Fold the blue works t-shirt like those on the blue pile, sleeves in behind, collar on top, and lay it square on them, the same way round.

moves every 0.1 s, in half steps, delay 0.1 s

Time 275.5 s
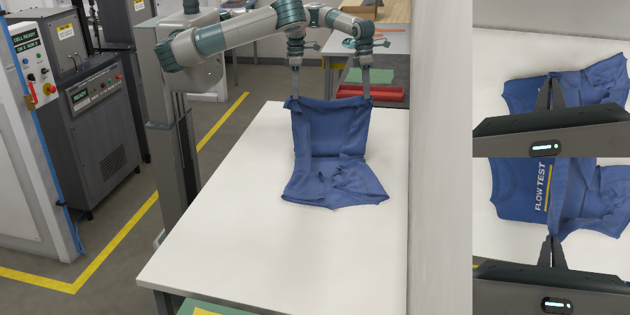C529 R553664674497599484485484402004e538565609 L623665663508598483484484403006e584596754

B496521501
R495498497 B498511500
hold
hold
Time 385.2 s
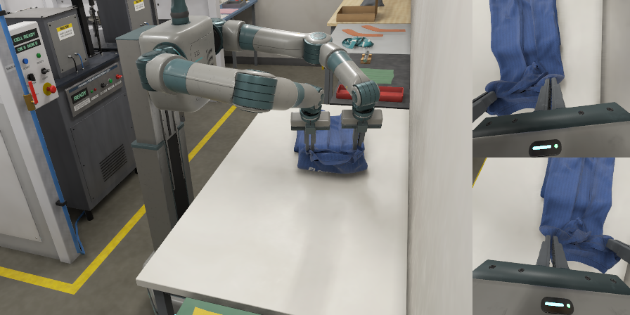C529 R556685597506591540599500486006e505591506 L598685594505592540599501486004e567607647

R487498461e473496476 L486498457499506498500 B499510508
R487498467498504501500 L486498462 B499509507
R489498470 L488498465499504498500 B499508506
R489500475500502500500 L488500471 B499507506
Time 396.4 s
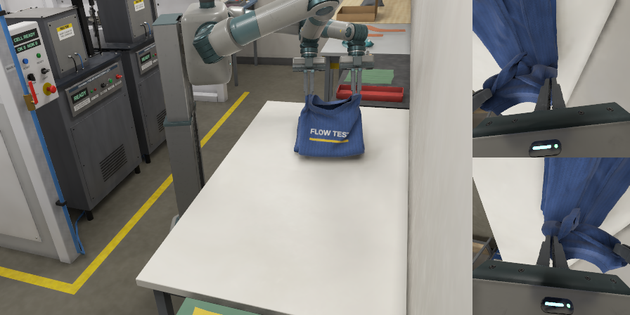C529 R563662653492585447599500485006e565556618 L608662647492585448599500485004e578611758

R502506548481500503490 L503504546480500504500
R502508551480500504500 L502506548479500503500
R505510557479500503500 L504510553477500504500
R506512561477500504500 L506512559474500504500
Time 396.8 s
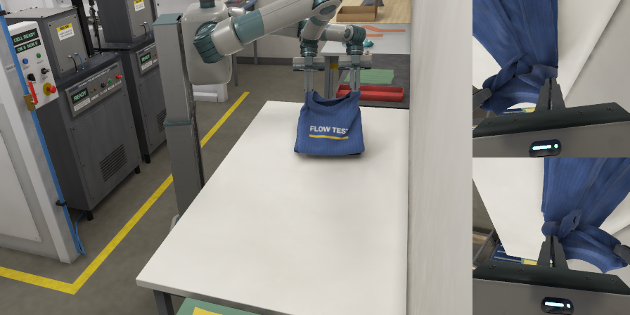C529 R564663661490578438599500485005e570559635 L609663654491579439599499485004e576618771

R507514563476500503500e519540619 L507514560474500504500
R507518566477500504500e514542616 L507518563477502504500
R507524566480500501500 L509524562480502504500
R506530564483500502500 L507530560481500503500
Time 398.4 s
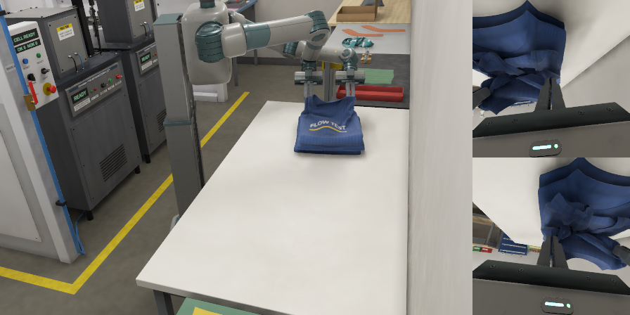C529 R569687697487557419599500484005e570596684 L615687690487557419599500484004e560646801

Le497500500
hold
hold
hold
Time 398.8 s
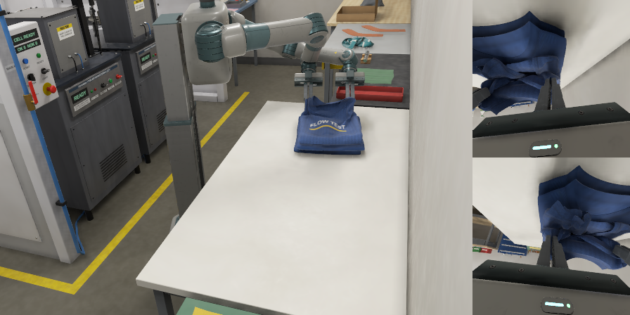C529 R569688698487558419599500484005e570597685 L615688691487557419599500484004e559646802

hold
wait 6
L497498497
R496498493 L496498490 B500501502
R497498484500502500500 L496498480500502500500 B500502505
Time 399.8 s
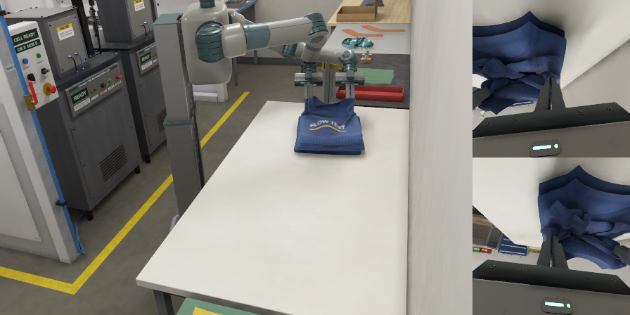C529 R569688698487558419599500485005e570597686 L615688691487557419599500484004e559646802

R496498474500504500500 L495498467500504500500 B500503509
R495498464500506500500 L493498456500506500500 B500505513
R493498456500508500500 L492498443500506500500 B500506516
R495498449500510500500 L492498436502508499500 B500507519
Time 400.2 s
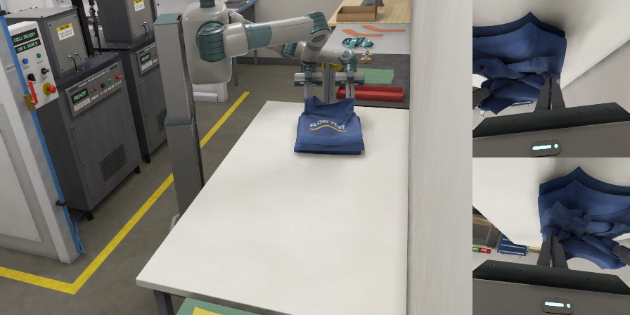C529 R569688699488558419599500485005e573596687 L615688692487557419599500485004e558646802

R492498443500510500500 L489496427502510499500 B500507521
R493498437500512500500 L490496421502510499500 B500508522
R493500437500512500500 L488498420500510500500 B500508522
R493498437500512500500 L490498421500510500500 B500508522
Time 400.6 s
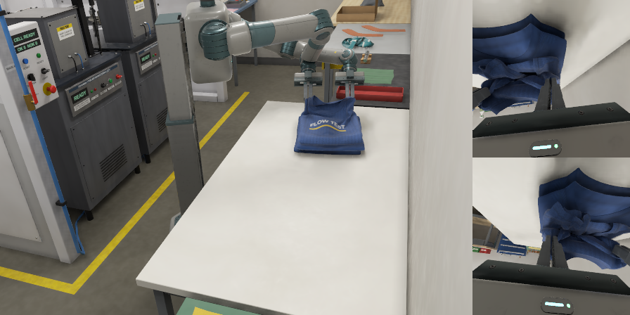C529 R569688699488558419599500485005e577594688 L615688692487557419599500485004e557645800

R493498440498510501500 L491498426500508500500 B500507521
R492498446500510500500 L492498430500508497500 B500507519
R493498453500508500500 L493498437500506497500 B500506516
R494498460500506500500 L492498448500506500500 B500505513
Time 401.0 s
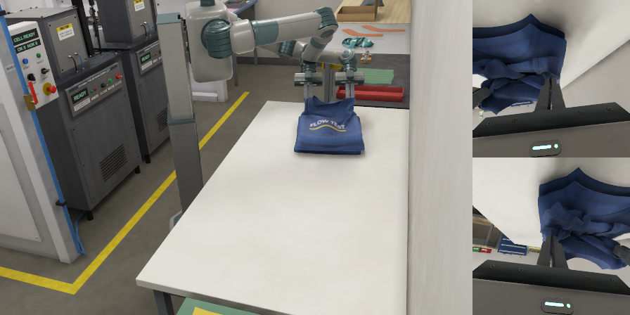C529 R569688699488557419599500485005e581593690 L615688692488557419599499485004e555645798

R496498469500506500500 L494498460500504500500 B500503510
R497498479 L495498473500504500500 B500502507
R498498489
hold
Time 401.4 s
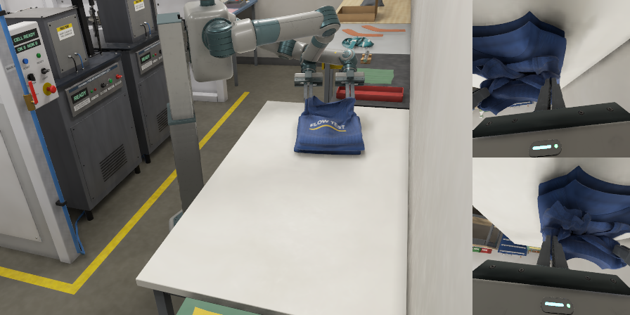C529 R569688698487557419599500484005e583592690 L615688691488557419599500485004e554644796

hold
hold
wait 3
R497500500496500501508 L497500500493500501508
R497502500490500501505 L498500501489500502490
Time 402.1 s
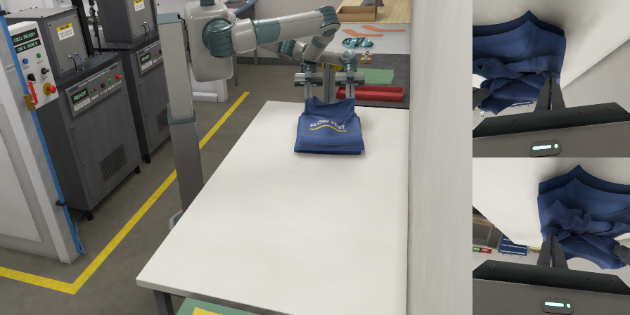C529 R569688698487557419599500484005e583592690 L615688691487557418599500484005e554645795

R498504501484500503500 L497504503481500503500
R500504503481500503500 L497502503479500503500
L496502501483500502500e497508497
Le510482502
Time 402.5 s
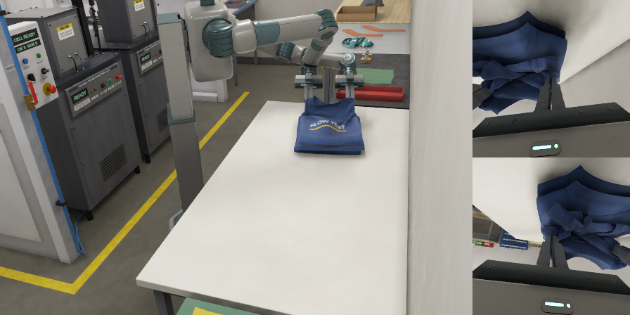C529 R569689698486549414599500484006e581597695 L615689691486547413599500484004e552649795

Le521460508
Le525452510
Le530440513
Le532434512
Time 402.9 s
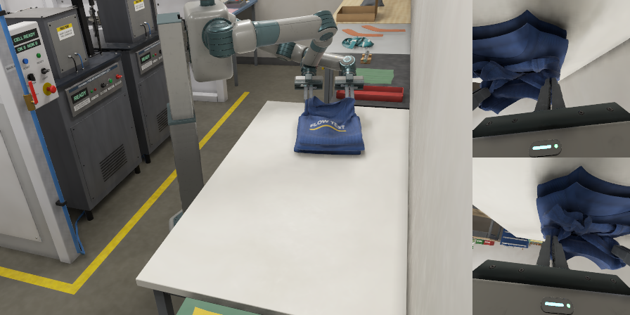C529 R569689698486548414599500484006e581597695 L615689691486546412599499484004e555642798

Le523452502
Le521454497
Le520456493
Le519456489
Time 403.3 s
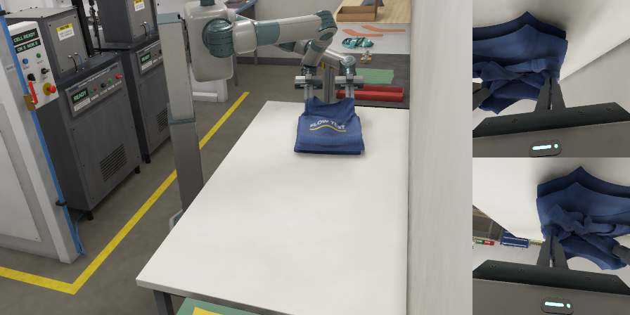C529 R569689698486548414599500484006e581597695 L615689691486546412599499484004e558634799

R497498500500500500490 Le519456489
R497500500493500501500 L497500500494500502500
R497504503486500502500 L500502503483500505500
R497508505477502504500 L498508504473502505500
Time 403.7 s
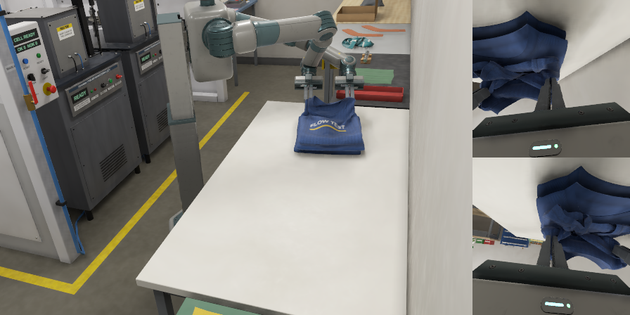C529 R569689699486544411599500484005e580599697 L615689691485541410599500484004e560630799

R498508507474500504500 L498508507468500506500
R501508507474500504500 L498508507467500505500
R500508506477500504500 L498508507470498505500
R498508504479500503500e473544545 L497508505474500504500
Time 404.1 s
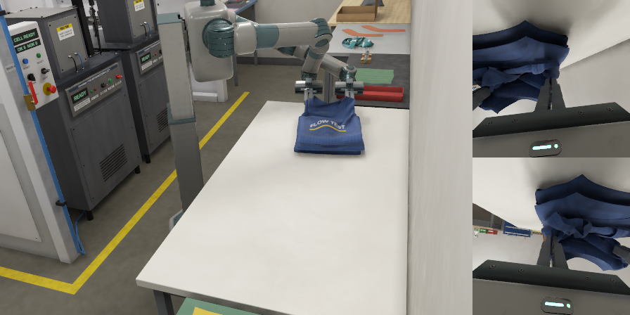C529 R569691700484531406599500484005e577608704 L615691693484524404599500484004e556642794

R498508504481500503500e471532549 L498506504479500503500e491530450
Re476518542 L498504504486500502500
R497502503
R498500501498498501500
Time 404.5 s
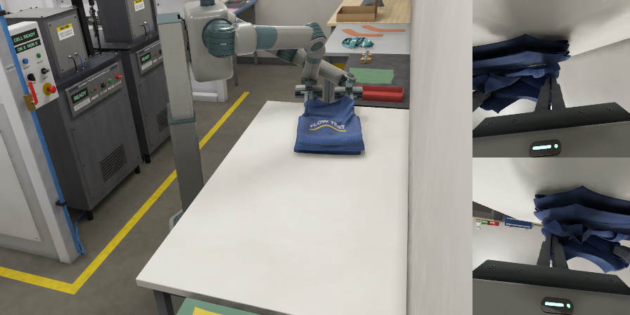C529 R569692701484523404599500484005e573612710 L615692693484514402599500484004e554646789

hold
R499498498500500500500
hold
hold
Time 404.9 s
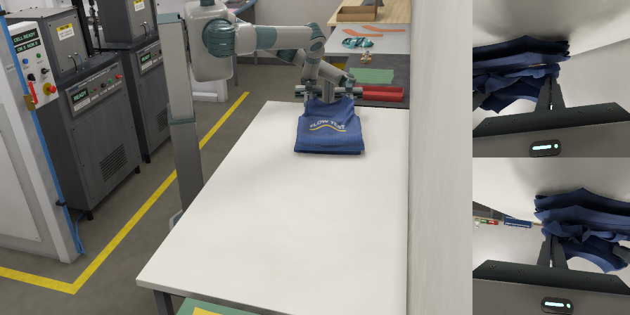C529 R570692701484523404599500484005e573612711 L615692693484514402599500484004e554646789

hold
L496496501
hold
hold
hold
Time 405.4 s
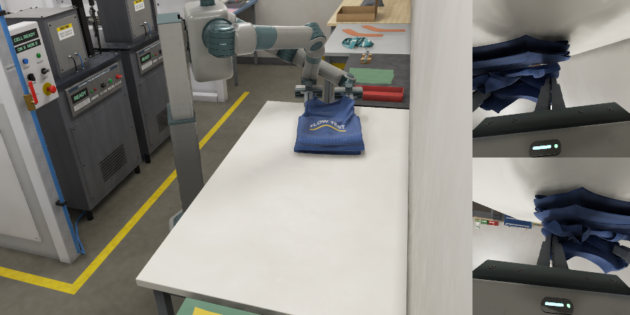C529 R570692701484523404599500484005e573612711 L615692694484514402599500484004e554646790

L496498498
hold
R497500500 L497500500
R496502501 L500500503
R494504505503500500500 L504502505
R494506508504500499500 L505504506503500500500
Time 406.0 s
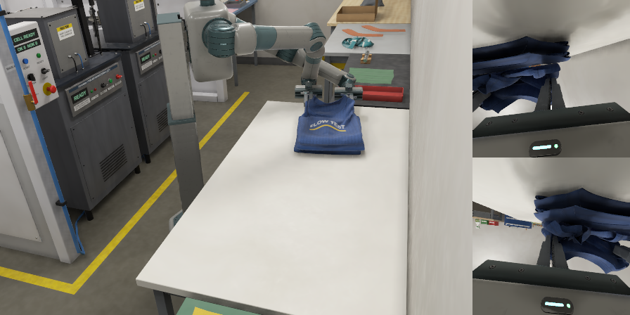C529 R569693702484523404599500484005e572612711 L616693694484514402599500484004e554646789

R494506508506500498500e502510493 L504504505
R494506508504500499510e503512492 L504504505503500500510e506490473
R494504508506500500507 L505502506504498499508e510492478
R492502512507500499514 L509500511504498499518e508488479
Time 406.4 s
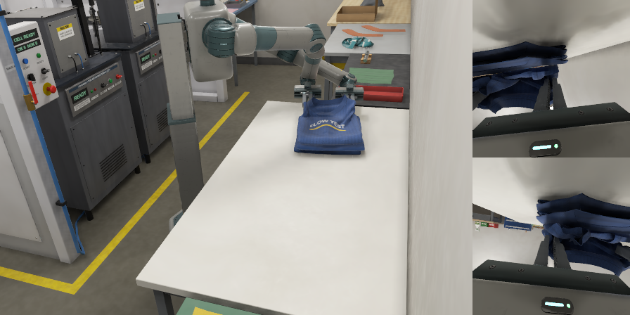C529 R568694703485526405599500484012e573613710 L618694695484516403599500484012e555645786

R489500518509500498500 L510500515509500498500e507486483
R484498524510500496500 L514500519514500498500
R487498522509500498500 L513496515513500497500
R492498512 L506496510509500498500
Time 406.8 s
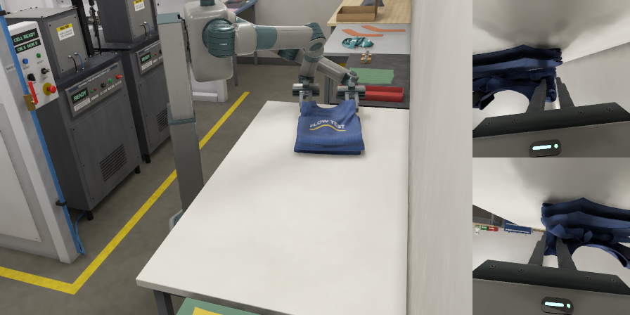C529 R567694707485531406599500484026e572611711 L620694698484522404599500484026e557642786

R496500511507502499500 L501498510507500499500
R497500518511500498500 L503498519511500498500
R498498528516500497500 L505496527516500497503
R498498534519500497503 L506496534520500496500
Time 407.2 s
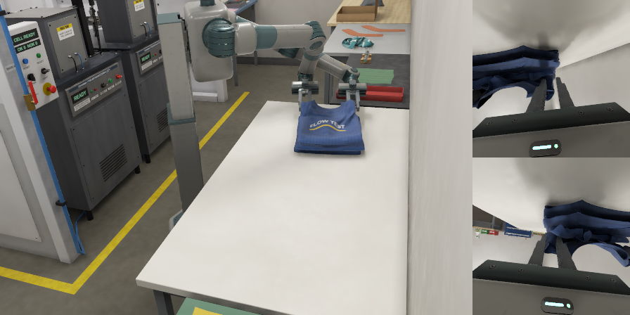C529 R566694710485537408599500484026e573609711 L622694701485528405599500484029e558639789

R499498538521500497500 L506496537523500496500
R501498541524500497500 L509496540526500496500
R501496544527500495500 L508496543530500495500
R502494548529500493500 L510496547534500494500
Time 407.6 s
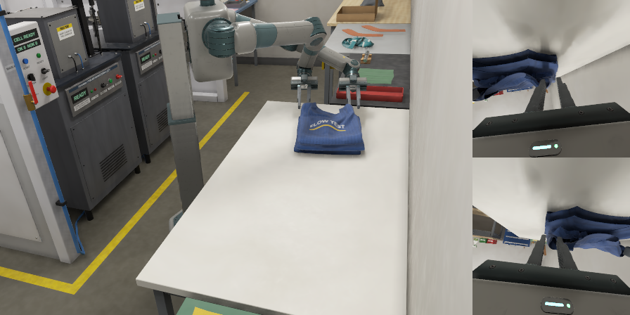C529 R567694717486549414599500484029e573605711 L623694708485542411599500484029e560631797

R502494548530500495500 L508492549536500492500
R504490544530500495500 L507490544539500493500
R505484536531500496500 L505482536537500494500
R504476526530502495500 L502474527536500495500
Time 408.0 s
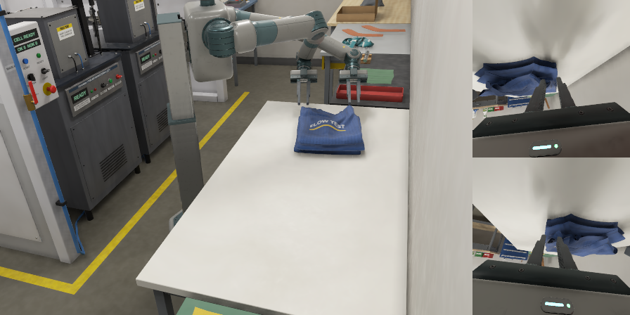C529 R568693726488564424599500484029e575598708 L625693716488562422599500484029e562618803

R502468517530502495500 L501466520533500495500
R501462513527500495500 L499460514530500495500
R499458511526500496500 L499458511526500496500e508420485
R499456508521500497500 L498456510523500496500e511430479
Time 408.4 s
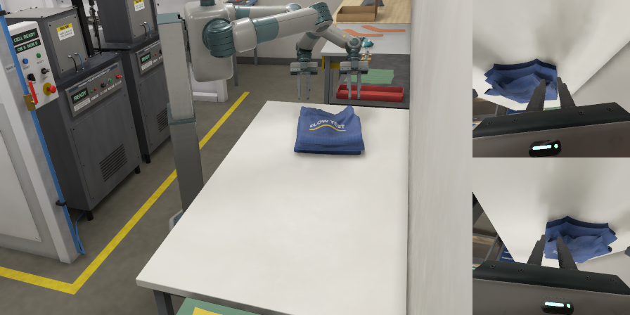C529 R568687729490577437599500484029e578588701 L626687720490575435599500485029e564603803

R498456507519500497500 L498456507520502496500
R500458506517500498500 L500458506519502497500
R500468503511502498500 L498466504514500498500
R498480501507502499500
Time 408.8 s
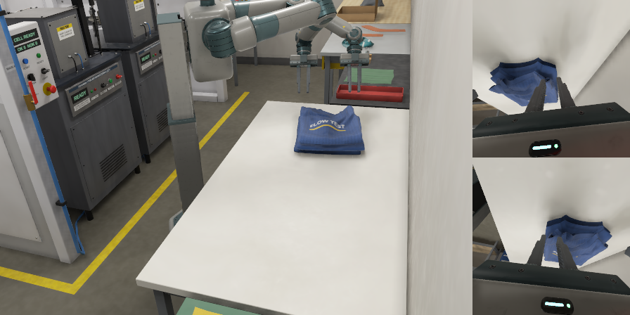C529 R568680730491583445599500484029e580580694 L626680721491582443599500484029e565592801

hold
hold
hold
hold
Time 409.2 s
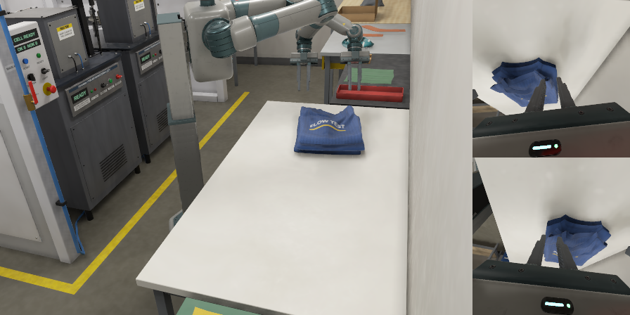C529 R568679730491584446599500484029e580579693 L626679721491583445599500484029e565590801

R499498496
R502496490503506497500
R505494482503514495504
R507492475505520493500
R508492472505522493503e508484461
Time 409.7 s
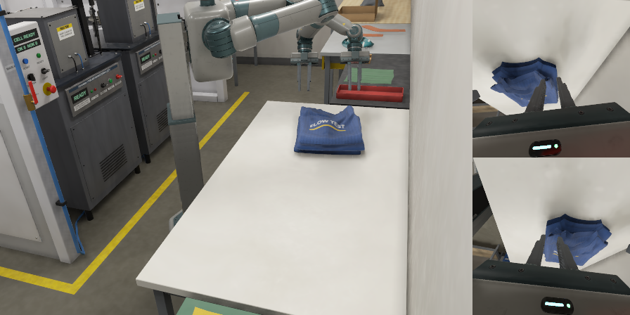C529 R569678728490585448597498477033e581578690 L626679721491583445599500484029e565591801

R509492471506522492500
R511492470506524492503
R509492468506526492500
R512492465508528491504
